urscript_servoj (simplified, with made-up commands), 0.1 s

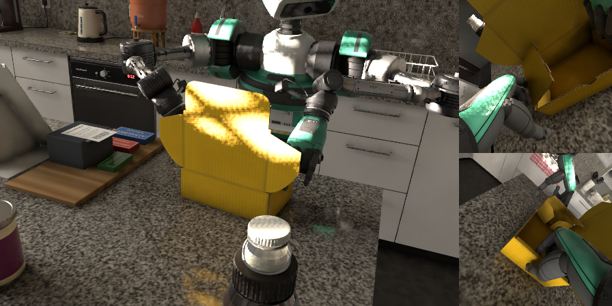R joints 95 42 -86 86 118 -64 -53, 527 -68 49, 1 6 -100, -1 100 6, 1, tips 17 32 125, 17 50 124, 7 45 63, -10 43 56, -22 42 50. L joints 93 59 -81 122 59 -73 62, 501 143 63, 0 -6 -100, -100 10 0, 62, tips 15 2 124, 10 -107 121, 6 -44 74, -10 -40 66, -27 -83 109. Torso joints 227. Base. Camera 1342 288 474, -86 -31 -40, -36 93 5
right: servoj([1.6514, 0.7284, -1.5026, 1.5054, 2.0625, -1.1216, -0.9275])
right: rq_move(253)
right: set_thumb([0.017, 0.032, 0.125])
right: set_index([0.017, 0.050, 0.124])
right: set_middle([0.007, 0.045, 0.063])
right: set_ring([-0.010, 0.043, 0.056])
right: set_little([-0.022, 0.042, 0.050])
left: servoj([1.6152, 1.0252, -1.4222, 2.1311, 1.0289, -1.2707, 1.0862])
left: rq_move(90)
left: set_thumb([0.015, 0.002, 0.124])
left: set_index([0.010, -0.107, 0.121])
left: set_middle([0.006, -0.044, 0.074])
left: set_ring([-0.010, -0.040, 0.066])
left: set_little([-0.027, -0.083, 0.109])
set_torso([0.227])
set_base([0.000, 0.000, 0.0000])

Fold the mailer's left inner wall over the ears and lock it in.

right: servoj([1.6370, 0.7205, -1.5025, 1.4961, 2.0712, -1.1135, -0.9434])
right: rq_move(255)
right: set_thumb([0.019, 0.068, 0.109])
right: set_index([0.023, 0.026, 0.110])
right: set_little([-0.021, 0.041, 0.051])
left: servoj([1.6471, 0.8889, -1.4729, 2.0883, 1.0109, -1.4312, 1.0690])
left: rq_move(130)
left: set_index([0.015, -0.095, 0.125])
left: set_middle([0.006, -0.044, 0.075])
set_torso([0.226])
set_base([0.000, 0.000, 0.0001])
